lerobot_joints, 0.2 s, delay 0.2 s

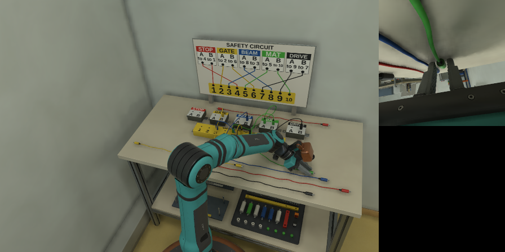R joints 22 0 124 -62 54 107, 544 -368 16, -2 -76 -64, 100 -2 0, 20. Base. Camera -440 -353 1150, 66 38 -66, 39 -91 -14
{"j1.pos": 22.1, "j2.pos": 0.0, "j3.pos": 124.4, "j4.pos": -62.2, "j5.pos": 53.8, "j6.pos": 107.4, "grip.pos": 18, "forward.pos": 0.0, "left.pos": 0.0, "turn_left.pos": 0.0}

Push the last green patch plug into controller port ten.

{"j1.pos": 21.9, "j2.pos": -0.3, "j3.pos": 124.3, "j4.pos": -61.9, "j5.pos": 54.1, "j6.pos": 107.1, "grip.pos": 0, "forward.pos": 0.1, "left.pos": 0.1, "turn_left.pos": 0.0}
